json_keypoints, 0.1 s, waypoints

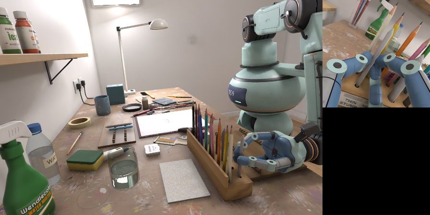R 367 468 89, 100 0 8, 0 -100 1, 3, tips 0 -15 149, 6 2 145, -7 2 145. Base. Camera 592 783 328, -16 -94 -30, -98 19 -7
{"arm": {"points": [247.6, 467.6, 79.4, 367.2, 479.4, 88.7, 367.3, 456.8, 88.9], "thumb": [0.0, -14.6, 148.8], "index": [5.8, 2.2, 145.2], "middle": [-6.9, 2.3, 145.3]}, "base": [0.0, 0.0, 0.000]}

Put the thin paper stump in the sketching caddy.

{"arm": {"points": [247.7, 467.7, 77.2, 367.3, 478.3, 86.5, 367.3, 458.3, 86.6], "thumb": [0.0, -4.0, 144.1], "index": [0.7, -4.6, 141.2], "middle": [-2.6, -3.3, 142.2]}, "base": [0.1, 0.3, 0.001]}
